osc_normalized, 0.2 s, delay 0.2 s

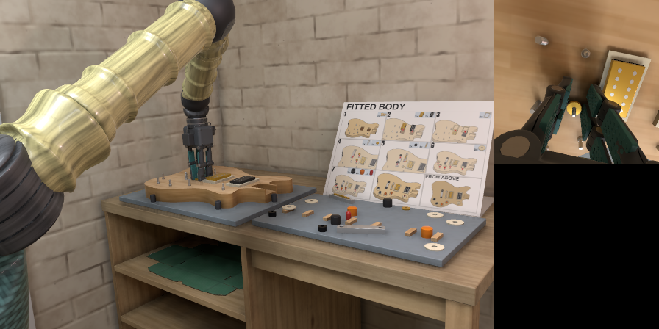R 856 33 958, 0 0 -100, -27 -96 0, 24. Camera -277 -815 1257, 84 51 -20, 50 -86 -6

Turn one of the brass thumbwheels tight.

[0.002, -0.013, 0.087, 0.000, 0.000, 0.000, 0.57]
